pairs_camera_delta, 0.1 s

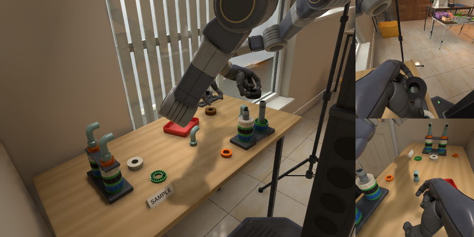R 170 -80 1026, 47 88 -5, -76 37 -54, 43, tips 15 7 119, 15 87 120, 6 43 74, -10 40 66, -22 39 59. L 290 -96 865, 45 89 -6, -77 35 -53, 31, tips 15 -17 111, 15 -79 113, 6 -45 62, -10 -43 56, -22 -42 51. Base. Camera 534, -9 -88 -46

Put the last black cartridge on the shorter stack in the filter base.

R: position x=+0 y=+0 z=+0 grip=+1 thumb thumb_x=+0 thumb_y=+0 thumb_z=+0 index index_x=+0 index_y=+0 index_z=+0 middle middle_x=+0 middle_y=+0 middle_z=+0 ring ring_x=+0 ring_y=+0 ring_z=+0 little little_x=+0 little_y=+0 little_z=+0 | L: position x=+31 y=+2 z=+15 rotation rx=+0.9 ry=+5.6 rz=+2.5 grip=-15 thumb thumb_x=+0 thumb_y=-9 thumb_z=-2 index index_x=+1 index_y=+9 index_z=-1 middle middle_x=+0 middle_y=+0 middle_z=+0 ring ring_x=+0 ring_y=+0 ring_z=+0 little little_x=+1 little_y=+0 little_z=+0 | base forward=+0 left=+0 turn_left=+0.0
